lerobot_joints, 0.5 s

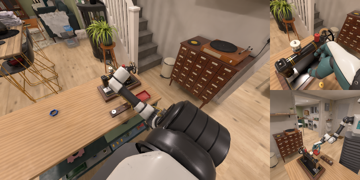R joints 12 22 103 -10 -78 90, 523 -425 205, 54 11 -83, 23 -97 2, 31, tips 15 15 124, 15 78 126, 6 44 74, -10 40 66, -22 39 59. Torso joints 431. Base. Head -49 49. Camera 43 -64 731, 43 -50 -76, -76 -65 0
{"j1.pos": 11.7, "j2.pos": 22.4, "j3.pos": 103.2, "j4.pos": -10.2, "j5.pos": -77.6, "j6.pos": 89.6, "grip.pos": 32, "thumb_x.pos": 15.0, "thumb_y.pos": 15.5, "thumb_z.pos": 124.1, "index_x.pos": 15.1, "index_y.pos": 78.3, "index_z.pos": 125.8, "middle_x.pos": 6.3, "middle_y.pos": 43.9, "middle_z.pos": 73.9, "ring_x.pos": -9.8, "ring_y.pos": 40.3, "ring_z.pos": 65.6, "little_x.pos": -21.6, "little_y.pos": 39.2, "little_z.pos": 59.5, "t1.pos": 431.5, "forward.pos": 0.0, "left.pos": 0.0, "turn_left.pos": 0.0, "pan.pos": -49.2, "tilt.pos": 48.8}

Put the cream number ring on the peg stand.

{"j1.pos": 21.7, "j2.pos": 19.6, "j3.pos": 92.6, "j4.pos": -13.3, "j5.pos": -68.6, "j6.pos": 96.1, "grip.pos": 32, "thumb_x.pos": 15.0, "thumb_y.pos": 15.7, "thumb_z.pos": 124.1, "index_x.pos": 15.1, "index_y.pos": 78.4, "index_z.pos": 125.7, "middle_x.pos": 6.3, "middle_y.pos": 44.0, "middle_z.pos": 73.6, "ring_x.pos": -9.9, "ring_y.pos": 40.4, "ring_z.pos": 65.5, "little_x.pos": -21.5, "little_y.pos": 38.7, "little_z.pos": 59.0, "t1.pos": 431.4, "forward.pos": -0.1, "left.pos": 0.0, "turn_left.pos": 0.0, "pan.pos": -49.2, "tilt.pos": 48.8}
